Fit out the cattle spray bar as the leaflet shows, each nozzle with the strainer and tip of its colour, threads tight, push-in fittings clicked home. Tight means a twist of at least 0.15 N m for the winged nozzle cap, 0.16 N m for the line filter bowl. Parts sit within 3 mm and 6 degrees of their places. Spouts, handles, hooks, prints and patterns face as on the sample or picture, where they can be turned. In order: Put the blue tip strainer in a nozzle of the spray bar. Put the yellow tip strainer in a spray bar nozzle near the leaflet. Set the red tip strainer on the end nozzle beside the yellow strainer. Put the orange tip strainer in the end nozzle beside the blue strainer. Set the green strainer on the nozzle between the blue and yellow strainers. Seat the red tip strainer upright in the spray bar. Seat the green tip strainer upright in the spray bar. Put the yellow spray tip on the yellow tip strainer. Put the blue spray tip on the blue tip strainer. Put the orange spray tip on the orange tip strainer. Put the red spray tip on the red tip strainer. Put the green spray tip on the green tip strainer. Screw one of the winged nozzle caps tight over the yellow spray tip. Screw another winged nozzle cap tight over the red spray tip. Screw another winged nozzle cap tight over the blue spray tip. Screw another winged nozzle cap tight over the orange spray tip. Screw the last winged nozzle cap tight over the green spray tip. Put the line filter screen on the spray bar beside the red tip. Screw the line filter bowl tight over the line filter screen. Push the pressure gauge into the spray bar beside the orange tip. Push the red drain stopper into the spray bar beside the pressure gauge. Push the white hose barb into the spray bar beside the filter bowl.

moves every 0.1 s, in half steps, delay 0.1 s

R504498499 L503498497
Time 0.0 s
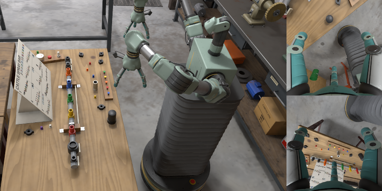C545 R519742627500600500511500401142t500418647i571541647m429541647e577673668 L514736512500600500489500599142t500582647i571459647m429459647e561684460

hold
R504496501
R505492505498502500500
R509490512494502501500
R514488517492504502500
R518486525490504502500
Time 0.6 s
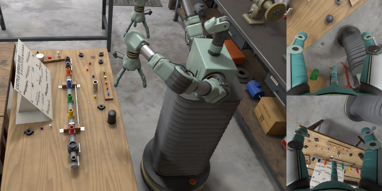C545 R520741628500600499511499401142t500418647i571541647m429541647e578674669 L514736511500600500489500599142t500582647i571459647m429459647e561684459

R521484528488506501500
R523484532484506502500
R526486533480506502500 L502498500
R531488536478506503500
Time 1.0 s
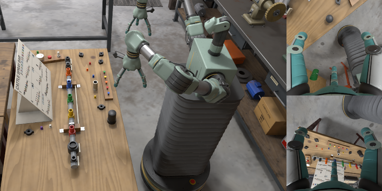C545 R523739633499600491508491401142t500418647i571541647m429541647e584677675 L514736512500600500489500599142t500582647i571459647m429459647e561684459

R535488535476504501500
R536490533472502502500
R537494529470500503500
R538498522466498504500e538576549
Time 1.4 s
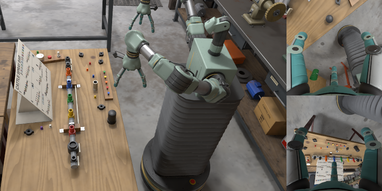C545 R528737639497597476505477403142t500418647i571541647m429541647e592687685 L514736512500600500489500599142t500582647i571459647m429459647e561684460

R538502516464494502500e533584546
R536504506460490503500e526594543
R534506498458486505500e517606539
R530508489456480506500e507614533
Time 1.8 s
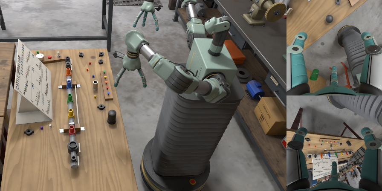C545 R534737642496589455508456411142t500418647i571541647m429541647e599702694 L514736512500600500489500599142t500582647i571459647m429459647e561684460

R526508478455476508500e491622525
R521506467453470509500e474624514
R517500457452466513500e458622503
R513496448452460515500e447618493
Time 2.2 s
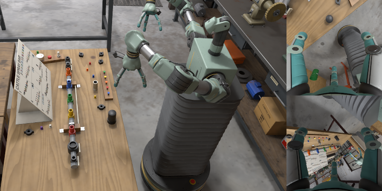C545 R538738638500573432522434429142t500418647i571541647m429541647e599724699 L514736512500600500489500599142t500582647i571459647m429459647e561684460

R507488441453456521500e425612478
R499480431455452527500
R489470423456452530500
R477462415456452534500
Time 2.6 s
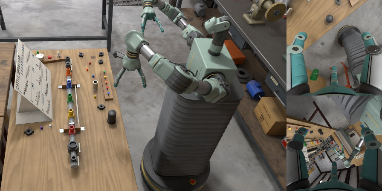C545 R539737628513552415545421459142t500418647i571541647m429541647e587745697 L514736512500600500489500599142t500582647i571459647m429459647e561684459

R466460405458452534500
R455462391464456533500
R445470375475462526500e360518398
R436486363492470518500e370494394
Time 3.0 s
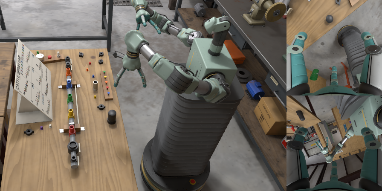C545 R534730612531534411567426495142t500418647i571541647m429541647e565757683 L514736512500600500489500599142t500582647i571459647m429459647e561684460

R434508359508478508500e385472399
R436528361523486503500e400460401
R440546370533494499500e416452410
R447556381541498499500e430448415
